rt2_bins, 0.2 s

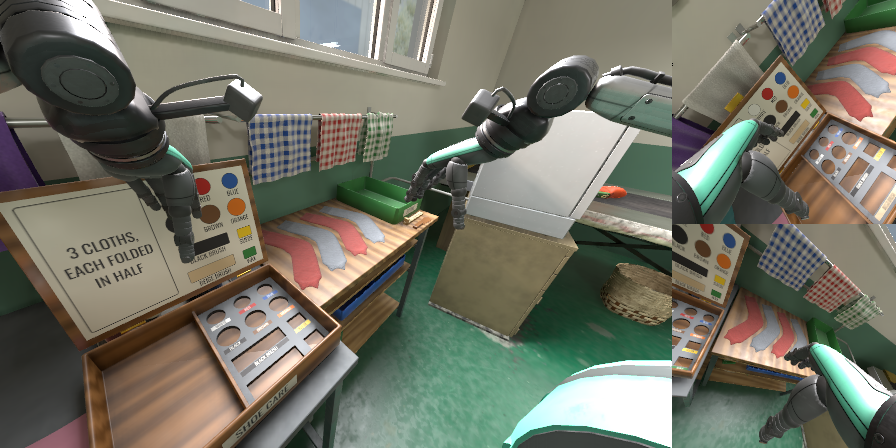R 406 -377 339, 0 0 -100, 100 0 0, 96, tips 15 -12 123, 21 106 124, 4 106 125, -13 107 122, -28 104 102. L 480 19 332, 0 0 -100, -100 0 0, 96, tips 15 12 123, 21 -106 124, 4 -106 125, -13 -107 122, -28 -104 102. Base. Head -26 22. Camera 148 -41 509, 77 -41 -49, -43 -90 6

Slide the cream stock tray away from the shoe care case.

0 128 128 128 128 128 128 0 128 128 128 128 128 128 128 128 128 128 128 128 128 128 128 128 128 128 128 128 128 0 128 128 128 128 128 128 128 128 128 128 128 128 128 128 128 136 134 121 128 128
